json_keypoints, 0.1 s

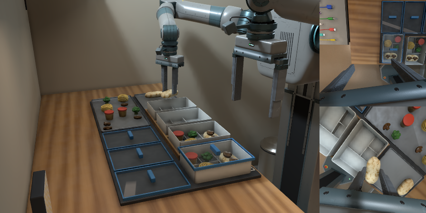R 451 -312 949, 1 -1 -100, 38 -92 1, 45. L 552 348 1115, 0 0 -100, 0 -100 0, 128. Base. Camera 1098 928 1399, -40 -84 -35, -90 44 -2
{"right": {"points": [450.2, -311.3, 1069.0, 438.4, -281.9, 948.8, 463.2, -342.2, 949.3]}, "left": {"points": [552.7, 347.7, 1234.9, 552.5, 273.6, 1114.9, 552.3, 421.6, 1114.8]}, "base": [0.0, 0.0, 0.000]}

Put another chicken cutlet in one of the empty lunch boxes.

{"right": {"points": [450.7, -225.5, 1073.2, 428.9, -202.4, 953.2, 471.9, -249.6, 953.2]}, "left": {"points": [552.4, 347.8, 1235.0, 552.3, 273.6, 1115.1, 552.1, 421.6, 1114.9]}, "base": [-0.1, -0.1, 0.000]}
